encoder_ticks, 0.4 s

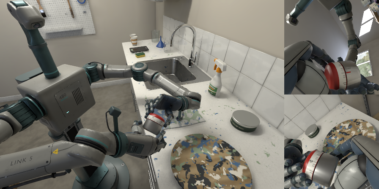R joints 116 53 73 98 122 45 -134, 575 -27 197, -23 88 -42, 94 9 -32, 70, tips 15 5 122, 21 90 123, 4 90 122, -12 90 120, -28 90 104. L joints 91 29 81 53 61 -119 -132, 577 13 208, 13 -99 9, 94 9 -34, 54, tips 15 -13 123, 21 -82 123, 4 -82 124, -12 -72 120, -28 -74 108. Torso joints 762. Camera 728 -317 577, -42 69 -58, 88 48 -7
3365,2651,2875,3166,3431,2556,519,70,15,5,122,21,90,123,4,90,122,-12,90,120,-28,90,104,3081,2376,2972,2649,2745,695,551,54,15,-13,123,21,-82,123,4,-82,124,-12,-72,120,-28,-74,108,762

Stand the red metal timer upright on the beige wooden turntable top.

3371,2684,2893,3131,3442,2631,449,92,15,-6,122,21,100,120,4,101,122,-12,100,119,-28,98,100,3095,2397,2959,2676,2730,731,539,39,16,-47,112,20,-56,119,4,-66,120,-12,-72,120,-28,-74,108,762
